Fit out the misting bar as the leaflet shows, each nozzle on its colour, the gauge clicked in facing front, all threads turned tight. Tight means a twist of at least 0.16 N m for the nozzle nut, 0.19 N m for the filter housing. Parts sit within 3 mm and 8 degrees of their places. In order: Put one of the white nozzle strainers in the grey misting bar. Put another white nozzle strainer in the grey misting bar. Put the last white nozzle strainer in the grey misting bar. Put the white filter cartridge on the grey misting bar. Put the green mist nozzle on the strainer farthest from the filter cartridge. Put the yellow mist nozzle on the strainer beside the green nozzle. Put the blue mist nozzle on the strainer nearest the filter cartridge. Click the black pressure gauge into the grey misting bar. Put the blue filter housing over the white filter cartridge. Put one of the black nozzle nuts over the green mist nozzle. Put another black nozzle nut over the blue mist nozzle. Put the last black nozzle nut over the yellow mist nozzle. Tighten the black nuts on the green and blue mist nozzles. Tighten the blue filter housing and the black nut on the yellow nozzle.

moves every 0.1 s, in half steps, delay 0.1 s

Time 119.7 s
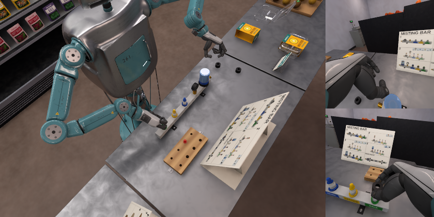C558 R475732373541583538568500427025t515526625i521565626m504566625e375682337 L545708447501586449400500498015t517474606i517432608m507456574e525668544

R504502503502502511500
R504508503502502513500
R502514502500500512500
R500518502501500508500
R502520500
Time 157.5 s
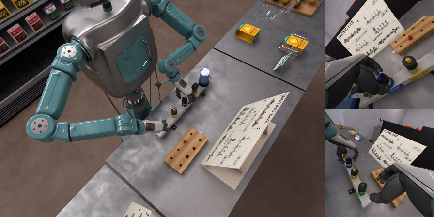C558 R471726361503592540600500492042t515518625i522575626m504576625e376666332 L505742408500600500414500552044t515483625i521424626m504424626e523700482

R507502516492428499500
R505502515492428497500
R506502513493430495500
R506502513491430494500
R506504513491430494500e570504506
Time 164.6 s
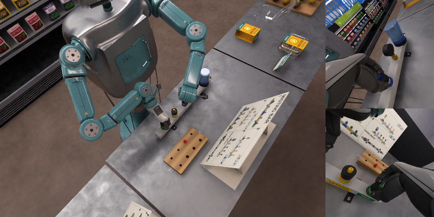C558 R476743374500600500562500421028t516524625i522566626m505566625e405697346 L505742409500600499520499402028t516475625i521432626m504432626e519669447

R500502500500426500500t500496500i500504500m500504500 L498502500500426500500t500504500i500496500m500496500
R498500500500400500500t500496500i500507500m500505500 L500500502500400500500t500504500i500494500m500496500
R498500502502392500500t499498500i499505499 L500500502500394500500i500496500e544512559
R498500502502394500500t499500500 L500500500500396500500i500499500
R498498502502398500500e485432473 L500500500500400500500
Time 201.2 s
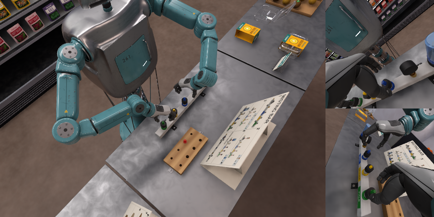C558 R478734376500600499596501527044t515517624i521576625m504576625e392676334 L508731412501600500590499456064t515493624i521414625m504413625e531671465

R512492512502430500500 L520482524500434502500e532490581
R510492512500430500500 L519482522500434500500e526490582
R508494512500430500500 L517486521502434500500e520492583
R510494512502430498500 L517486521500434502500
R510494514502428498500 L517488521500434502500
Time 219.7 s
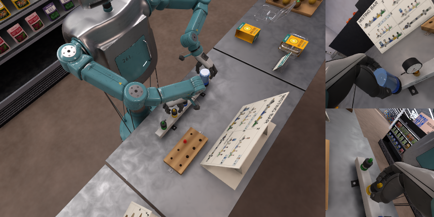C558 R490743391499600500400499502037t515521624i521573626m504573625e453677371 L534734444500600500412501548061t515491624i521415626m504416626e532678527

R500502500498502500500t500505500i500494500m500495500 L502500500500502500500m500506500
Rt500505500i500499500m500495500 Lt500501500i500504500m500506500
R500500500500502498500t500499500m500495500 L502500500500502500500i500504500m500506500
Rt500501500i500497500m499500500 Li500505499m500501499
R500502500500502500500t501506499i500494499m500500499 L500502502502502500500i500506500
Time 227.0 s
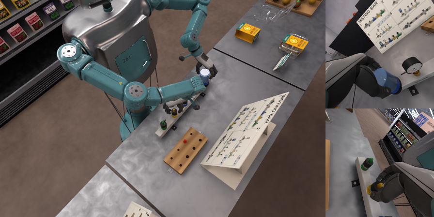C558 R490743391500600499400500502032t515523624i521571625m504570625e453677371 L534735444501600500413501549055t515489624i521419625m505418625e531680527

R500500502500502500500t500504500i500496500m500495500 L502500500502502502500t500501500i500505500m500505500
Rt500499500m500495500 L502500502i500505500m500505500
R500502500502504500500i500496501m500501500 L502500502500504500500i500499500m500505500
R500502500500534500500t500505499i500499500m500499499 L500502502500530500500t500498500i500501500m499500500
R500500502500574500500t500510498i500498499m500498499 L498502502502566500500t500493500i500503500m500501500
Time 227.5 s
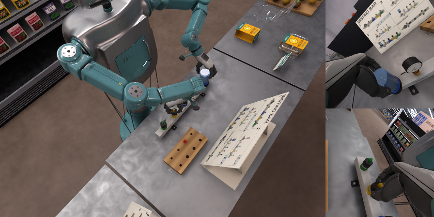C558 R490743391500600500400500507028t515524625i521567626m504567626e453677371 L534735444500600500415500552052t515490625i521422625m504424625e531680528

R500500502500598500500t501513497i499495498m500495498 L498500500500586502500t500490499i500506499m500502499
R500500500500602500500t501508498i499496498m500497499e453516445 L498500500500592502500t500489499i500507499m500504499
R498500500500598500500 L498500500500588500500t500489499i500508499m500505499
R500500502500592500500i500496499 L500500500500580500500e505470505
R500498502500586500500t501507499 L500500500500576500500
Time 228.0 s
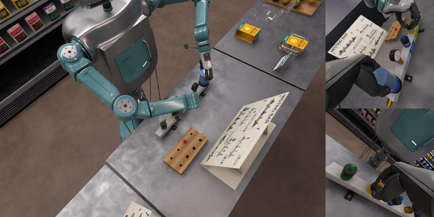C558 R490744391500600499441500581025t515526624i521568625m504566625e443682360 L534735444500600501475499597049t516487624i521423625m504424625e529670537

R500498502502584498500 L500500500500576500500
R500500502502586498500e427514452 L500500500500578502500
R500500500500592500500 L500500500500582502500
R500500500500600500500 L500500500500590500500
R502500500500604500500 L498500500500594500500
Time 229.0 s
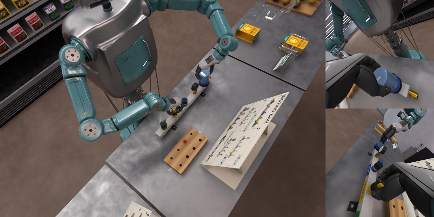C558 R490744391500600500591501541025t514527624i521567625m504566625e406696345 L534735444500600500597500524048t517487625i521423625m504424625e538673514

R504500501500608500500 L500500500502596500500
R504500501500608500500 L502500500502598500500e503492423
R504500501498610500500 L502500500500598498500
R504500499498610500500 L500500498500596498500e501484439
R502500498498586500500 L500500498502576498500e501480451
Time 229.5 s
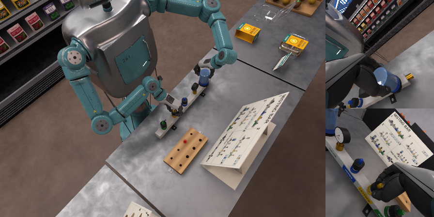C558 R490744391500600500584500446025t514526624i521567625m504565625e409711362 L534735444500600499581500441048t516487625i521423625m504423625e540672495

R502500500498542502500 L500500498502540498500
R502500500500512502500t504512497
hold
hold
Rt502506499i500498500m500499500 Lt499495500i500504500m501503500
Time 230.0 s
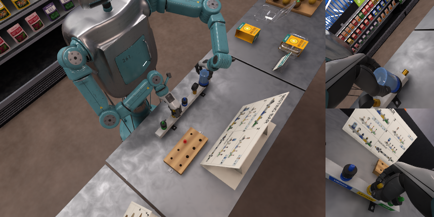C558 R490744391501600500566500424025t514526624i521567625m504565625e415716371 L534735444500600500563500423048t515487625i521423625m504423625e540669489

R504498499499498504500t499500500i500499500m500500501 Lt500501500i500501500m500501500
Rt500499500i500501500m500501500 L501498496502498498500i500499500m500499500
R504500501500490502500t500499500i500502500m500502500 L501498496502492498500t500502500i500499500m500498500
R502502500500454502500t500499500i500503500m500503500 L498500498500460498500t500502500i500498500m500498500
R500502500500416502500t500498500i500503500m500503500 L498500498500426498500t500503500i500498500m500498500e503502539
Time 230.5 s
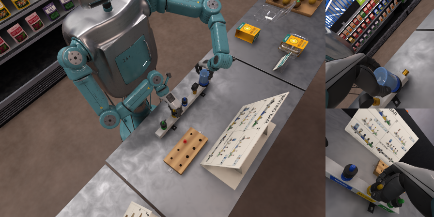C558 R491743392500600500571500430029t514523624i521568625m504567625e415715371 L534735444500600500568500427053t516488625i522420626m504421626e540669489

R498500500500396502500t500497500m500503500 L500500500500408500500t500503500i499496500m500495500
R498500500502392502500t500498499 L500500500500406500500
R498502502502392502500i500501500 L500500500500406500500t499501500
R498502500502392500500t500500499m500502500 L500500500500406500500e495496576
R498500500504394501500t500501500i500501500 L500500500498408500500
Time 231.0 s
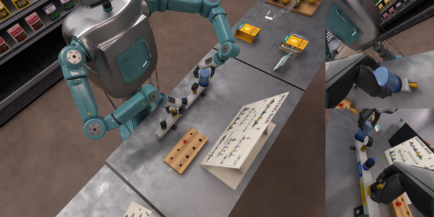C558 R491744392499600499599502516036t514520624i521571625m504571625e406704352 L534735443501600501600499502060t515491625i521415626m504416626e540670503

R498500498504396501500t501501501i500501500m500502500 L500500500498410500500
R498500498502396500500i500501500 L500500502498410500500t500499500
R500500500502396500500 L502500502500410500500e480484576
R500498500502396502500 L502502500500408500500
R500498500502396500500 L500500498498408500500
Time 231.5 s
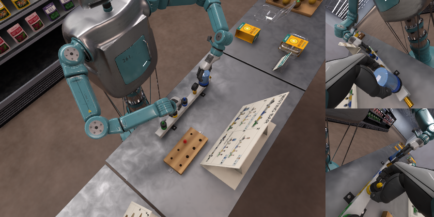C558 R490744391499600499544501590036t515521625i521572625m504573626e414691345 L534735444501600501565498576060t515491625i521415626m504416626e536668524

R500498500502402500500 L498500500498414502500
R500500500500410500500 L498500500498420502500
R500500500500414500500 L500500500498424500500e483508529
R500500500500414500500 L500500500500424500500e482528523
R500500500500412500500 L502500500500422500500e483538513
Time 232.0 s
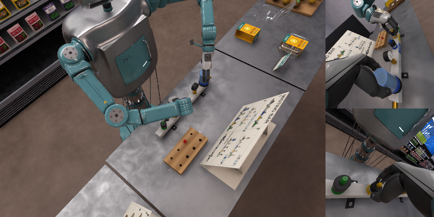C558 R490743391499600500460500592036t515521625i521572625m504573626e434687355 L534735444501600501495499600060t515491625i521415626m504416626e531666536

R502500498500406500500 L502500500498414500500
R502500498500398500500e563464558 L502498500498408498500
R500500500500394500500 L502498498498404498500
R500500498500396500500e537472541 L504498499498406498500
R500500500500428500500 L502500498498436498500
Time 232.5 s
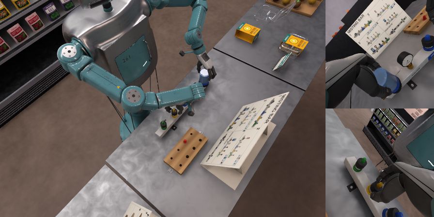C558 R490743391499600500403499525036t515521625i521572625m504573626e450679369 L534735444500600500424500565060t515491625i521415626m504416626e529677533

L500500500500474500500
L500500500502494500500
R502502500500500500500
hold
hold
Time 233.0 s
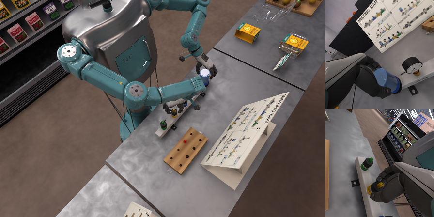C558 R490743391499600500400499502036t515521625i521572625m504573626e453677372 L534735444501600500412500548060t515491625i521415626m504416626e530682527

R498500502t500503500i500499500m500498500 Lt500499500i500501500m500502500
R498500500500502500500t500506500i500496500m500494500 L500502500500502500500t500496500i500504500m500506500
R498500500
R500500500500502498500t500505500i500496500m500494500 L500500502500502500500t500496500i500504500m500506500
R498500500500502498500t500500499i500496500m500494500 Lt500501500i500505500m500506500
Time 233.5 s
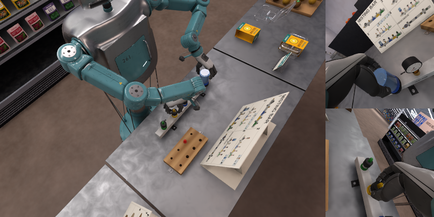C558 R490743391499600500400499503028t515525625i521569625m504568626e453677372 L534735444500600500413500549053t515489625i521419626m504421626e530682527

R498500500t500502499i500499500m500499499 L500500500500502500500i500505500m500506500
R498500500500502500500t500507499i500498500m501499499 Li500505500m500501499
R500500500500510500500t501512498i500497499m501499499 L500502502500508502500t500499500i500501500m500502499
R498500502500546500500t501513497i500495498m500497499 L500502502500540502500t500494500i500502500m500503499
R498500502500584500500 L498502502500574500500t500490499i500505499m500504499
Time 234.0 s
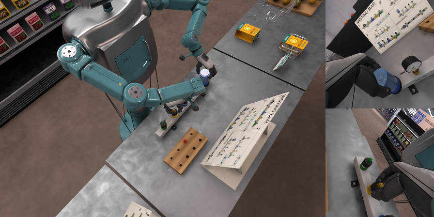C558 R490744391500600500401500511026t515526625i521567625m504567625e452678371 L534735444500600500416500555051t516490625i521423626m504424626e530681528

R498500502500604500500m500496499e458518450 L496500499500590500500t500488499i500507499m501505499
R498500502500606500500 L496500499500592500500t500490499
R498500502500600500500 L498500500500586502500t500489499i500508499m501506499
R498500502502594500500e433520441 L498500500500580502500m500506499e508470501
R500500502502592498500 L500500500498578500500
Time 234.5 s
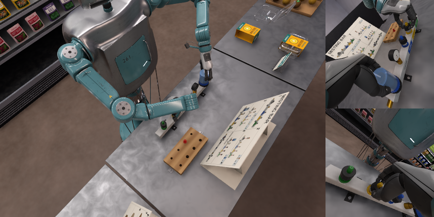C558 R490744391500600499447501585025t515526624i521567625m504566625e441683359 L534735444500600501479499598048t515487625i521423626m504424625e529670538

R500500502500590498500 L500500500500578500500
R500500502500592500500 L500500500500580500500
R500500502502598500500e420510457 L498500500500586500500
R500500500502604498500 L498500500500590500500
R500500502502604498500e427512475 L498500500500592500500
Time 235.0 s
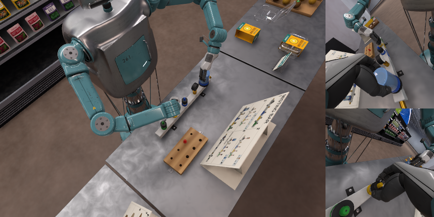C558 R490744391500600499522501598025t514526624i521567625m504566625e421687346 L534735444500600500544500590048t517488625i521423626m504425626e532670531

R502500502502602500500t503511497e433544502 L500500502500592500500
R502500502502602500500e444562520 L500500502500590500500t497489499
R502500500500604500500 L500500500502590500500
R502500500500606500500 L500500500502592498500
R502500500500600498500 L500500500500586498500e511496425
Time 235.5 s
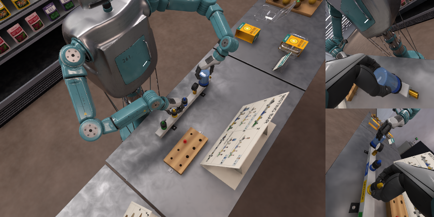C558 R490744391500600499595501530025t515527624i521567625m504566626e405697346 L534736444499600499598501521048t516487625i521423626m504425626e538674513

R502500500500566498500 L500500500500556498500
R502500500500526500500 L502500500502522498500
hold
L500500498
Rt501507499i500497500m500497499 Lt498492499i500506499m500504499
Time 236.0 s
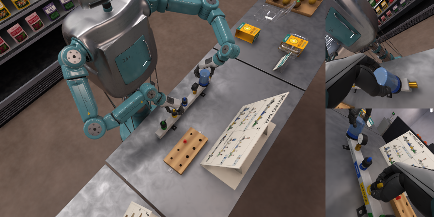C558 R490744391500600500600500492025t516526624i521567625m504566626e405705353 L534736444500600500599500488048t516487625i521423626m504425626e539674503

Rt500502500i500499500m500499500 L502498498t499497500i500502500m500501500
R504500501500498502500t500499500i500501500m500501500 Lt500501500i500499500m500499500
Rm500502500 L502498498500498498500t500501500i500499500m500499500
R504500501500492502500t500499500i500502500m500503500 L502498498500492498500t500502500i500498500m500498500
R502500500500454502500t500499500i500503500m500503500 L502500498502460498500t500503500i500498500m500498500
R500502500500416500500t501498500i500503500m500503500 L500500498500428500500t500505500i500494500m500493500
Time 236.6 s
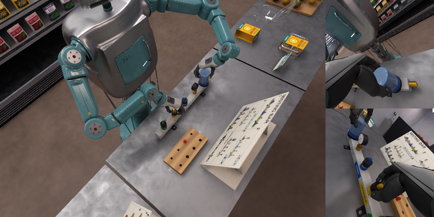C558 R490744392499600500600501495030t515523625i521569625m504568626e406705353 L534735444501600500600499491052t516489625i522421626m504422626e539674503

R498500498502400500500t501498499i500501500 L500500500500412500500t499502500i499494500e491490576
R498500498502398500500i500499500 L500500502500410500500t499500500i499497500
R500498498502396500500i499500500m500503500e541462487 L500502502500412500500
R500498498502396500500t499500500i500501500 L500500500498412500500
R500498500502396500500m500501500 L502500500498410500500
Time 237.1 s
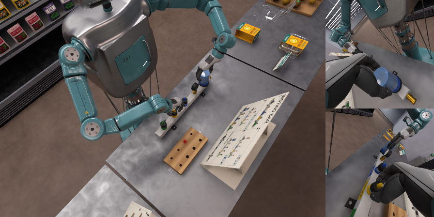C558 R490744391499600499569502573035t516521624i521570625m504572626e411692344 L534735444501600501579499561061t515492625i521415626m504416626e536672521

R500500500502394500500i500502501 L502500502498410500500
R500500500502400500500 L500502502498414500500
R500500500500408500500i500501500 L498500500498420502500
R500500500500410500500 L498500500498424502500
R500500500500410500500 L498500500500422500500e487516516
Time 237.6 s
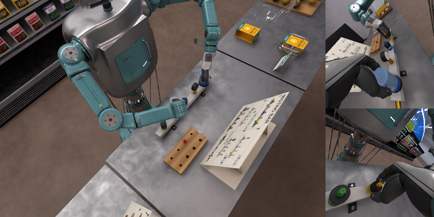C558 R490744391499600500484500599037t515521624i521573626m504573626e430688352 L534736444501600501512499599061t515491625i521415626m504416626e531668535

R500500500500408500500 L500500500500418500500e484540507
R500500500498402500500 L502500498498414500500
R500500500498396500500e561464558 L504498499498408498500
R500500498500392500500e552460550 L504496499498406498500
R503500496500400500500 L502498500498412498500
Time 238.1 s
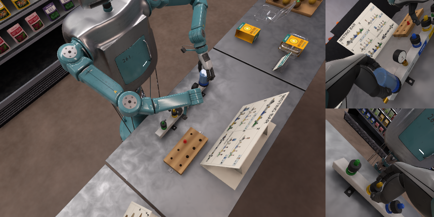C558 R490744391499600500413499550037t515521624i521573625m504573626e448681367 L534736444500600501440499580061t515491625i521415626m504416626e528676535

R502500498500438500500 L502500500498444500500
R500500500500476500500 L502500500500478500500
hold
hold
R500500502500502500500t500502500i500498500m500496499 Lt500498500i500501500m500504500
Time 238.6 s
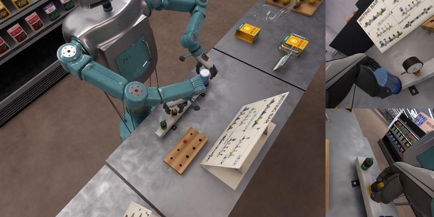C558 R490744391499600500400499503037t515521624i521573625m504573626e453677372 L534735444500600500412501547061t515491625i521415626m504415626e529685528

Rt500504500i500496500m500494499 L500502498500502500500t500495500i500503500m500506500
R500500500500502498500
R500502500500504498500t500503500i500496500m500496500 L498500500500502500500t500501500i500504500m500506500
Rt500503500i500496500m500496500 L500500500502502500500i500504500m500506500
Ri500499500m500501500 L500502500502504500500i500504500m500506500
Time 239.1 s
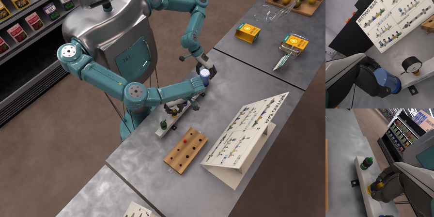C558 R490744391500600500400500505028t515525624i521569625m504567625e453677371 L534735444500600500413500549053t515489625i521419626m504423626e529684528

R500500500500502500500i500499500m500500499 Li500505500m500501499
R498500500500510500500t501508498i500495498m500497499 L500500502500508500500i500505500
R498500500500546500500t501514496i499490497m500494498 L498500502500538500500i500506500
R498500500500586500500t502515496e472512463 L498502500500572500500t500497499i500504499m501503499
R498500502500606500500t502515496i499490498m501495499 L496502499500590502500t500490499i500508498m501505499
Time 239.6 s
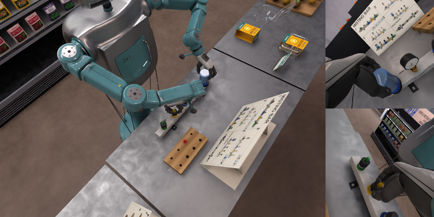C558 R490744391500600500404500528025t514527624i521567625m504566625e451678370 L535736444501600501424500565052t515491625i521423626m504424625e528682531

R498500502500610500500 L496502501502592502500t501484499i500511498m500507499
R500500502502604500500e434520437 L496500501500586502500t501484499i500512498
R500500502502596498500 L498500502500580502500i500512498
R500500502500592498500 L498500502500578502500
R500500502500592500500 L498500500500578500500
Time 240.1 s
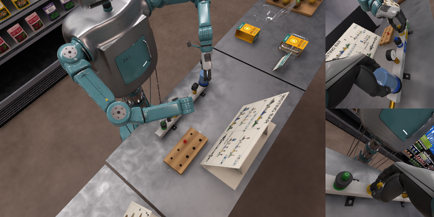C558 R490744391500600500467501594025t515526624i521566625m505565625e437683355 L534736444501600501493499600048t515487625i521424625m504425625e528671538

R500500502502596500500e421512453 L500500500500580500500e518500469
R500502502502602500500 L500500500500584502500
R500502502500606500500 L500500500500590502500
R499500504500606500500e425532487 L500500502500590500500
R501500504502600498500e430566514 L500500500500586500500
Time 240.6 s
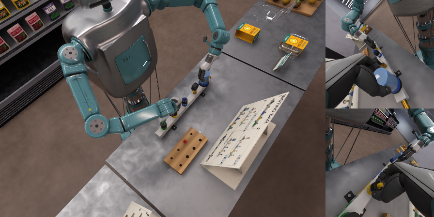C558 R490744391500600499555501583025t513526624i521566625m505566625e416686343 L534736444500600500564500577048t516488625i521424625m504426625e533673528

R502500500502582498500t505516496i500493498m500495498e450566528 L500500500500570500500
R504500499502562500500 L500500500500556500500
R504500499500552500500t508516496i499494498m500494498 L502500500500548500500
R502500498500548500500 L502500500500546500500
R502500498500548500500 L502500500500548498500t497485498
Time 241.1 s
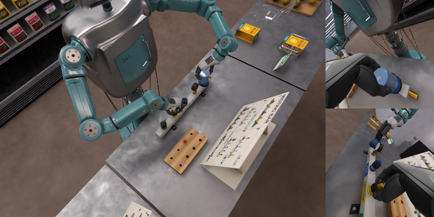C558 R490744392500600500594500534024t511526623i522565625m505566625e405699347 L534736444500600500596500529047t518488625i521424625m504426625e537676514

R504500499498548500500t510516496 L502500500500548498500
R502502502500548500500 L502500500502548500500e507492459
R501500504500544500500 L502500500502544500500t494486498i500513498m501505498
R501500504500528500500 L502500500500526500500
Rt513516496i499491497m499498499 Lt492486498
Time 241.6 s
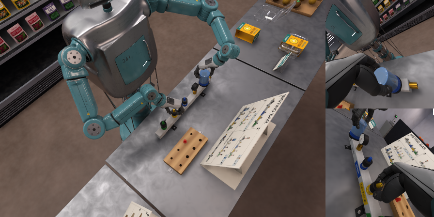C558 R490744391501600500600499494023t510527623i521566625m505563624e404706354 L533736444500600501599500490047t520487625i521423626m503426625e538676503

hold
L502500500500502498500t490486498
hold
hold
R502500511502520502500 Lt489486498
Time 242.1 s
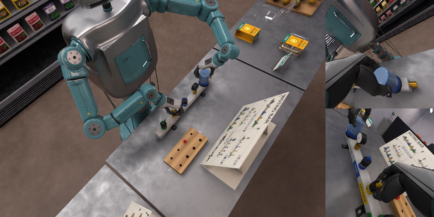C558 R490744390501600499600499492023t511527623i521567625m503563624e404707354 L533736444500600501599500488047t520487625i521423626m503426625e538676503

R503502509502540502500
R503502509500550500500 Lt488486498m502506499
R503500507500548500500
R503500507500530500500
R503502505500512500500
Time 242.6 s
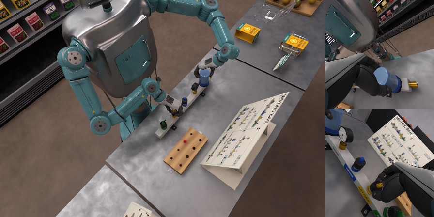C558 R490744391501600500591500458024t514526624i522566624m503564624e407712362 L533736444500600501599500489047t518487625i521423626m504426625e538676503

hold
hold
R502502502500520502500
R502502502500540502500
R502502500500548502500e530514538
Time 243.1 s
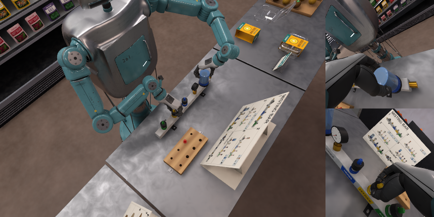C558 R490744392501600500585499447024t518527624i522566624m503565624e409714365 L533736444500600501599500489047t517487625i521423626m504426625e538676503

R500502498500546502500t502515496i499492498m501495499
R498502498500530502500
Rt499513496
Rm501493497
R497502495
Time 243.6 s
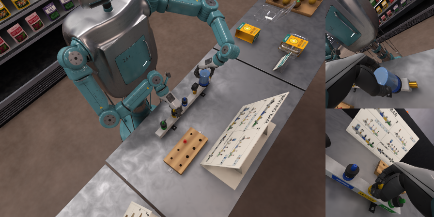C558 R491744392501600500569500427022t519529624i522564624m504567625e414717372 L533736444500600500599500489047t517487625i521423626m504426625e538676503

R497502495500502502500
R497502495500516502500
R497502495500528502500
R497502495500520502500t500513497i498494499m500492498
R497502495500508502500
hold
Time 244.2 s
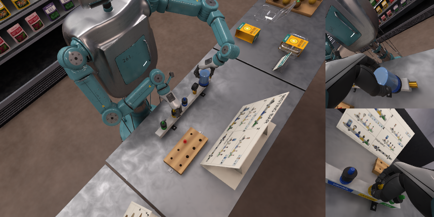C558 R491744392501600500559500419023t517527624i521565625m504567625e416717376 L533736444500600500599500489047t517487625i521423626m504426625e538676503

hold
R500500500500500500500 L500500500500500500500
hold
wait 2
R500500500500500500500 L500500500500500500500
Ri500494498
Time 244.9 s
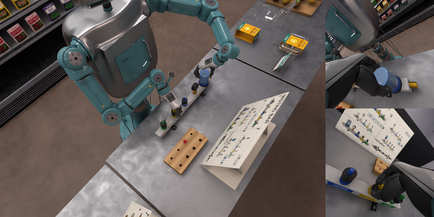C558 R491744392501600500558500419023t516527624i521564625m504567625e416717376 L533736444500600500599500490048t517488625i521423626m504426625e538676503

Rt501515495
hold
Rt501514496i500495498m500493497 Lt492486498i501512498m501506498
R498500498t501507499i500498500m500496499 L500500500500504500500t495493499i500506499m501503499
R495502495500500502500t500500501i499500500m501500500 L502500500500506500500t500501500i499500500m500499500
Rt500499500i500501500m500501500 Li499499500
R496504497500500502500t500499500i500502500m500502500 Lt500502500i500499500m500498500
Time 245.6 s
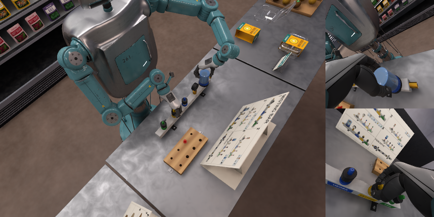C558 R491744392501600500559500419025t516526624i521565625m504567625e416717376 L533736444500600500599500490049t517488625i521423626m504426625e538676503

Rt500499500i500502500m500502500 Lt499502500i500499500m500498500
Rt500497500i500503500m500504500 Lt500503500i500497500m500497500
Rt499492500i500509500m500507500 Lt499508500i500490500m500487500
Lt499506500
Rt499496500m500504500 Lt499502500m500492500
